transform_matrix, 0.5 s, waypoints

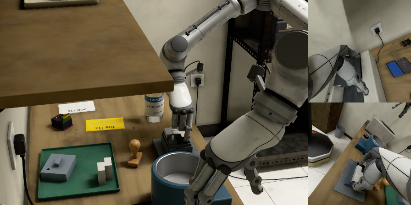R 394 -561 69, 2 1 -100, 35 94 2, 43, tips 12 9 134, 17 90 135, 7 47 79, -11 44 71. L 673 -27 318, 0 0 -100, -100 0 0, 104, tips 9 10 133, 25 -112 135, 6 -113 135, -11 -113 131. Base. Camera 1039 397 773, -44 -77 -47, -87 49 0
right matrix: -0.936 0.351 0.021 0.394 0.352 0.936 0.009 -0.561 -0.017 0.015 -1.000 0.069; gripper: 0.043; thumb: 0.012 0.009 0.134; index: 0.017 0.090 0.135; middle: 0.007 0.047 0.079; ring: -0.011 0.044 0.071
left matrix: 0.000 -1.000 -0.002 0.673 -1.000 0.000 0.002 -0.027 -0.002 0.002 -1.000 0.318; gripper: 0.104; thumb: 0.009 0.010 0.133; index: 0.025 -0.112 0.135; middle: 0.006 -0.113 0.135; ring: -0.011 -0.113 0.131
base: 0.000 0.000 0.000

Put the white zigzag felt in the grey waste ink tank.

right matrix: -0.936 0.351 0.021 0.396 0.352 0.936 0.009 -0.561 -0.017 0.015 -1.000 0.093; gripper: 0.041; thumb: 0.013 0.010 0.134; index: 0.017 0.092 0.135
left matrix: 0.000 -1.000 -0.002 0.673 -1.000 0.000 0.001 -0.027 -0.001 0.002 -1.000 0.318
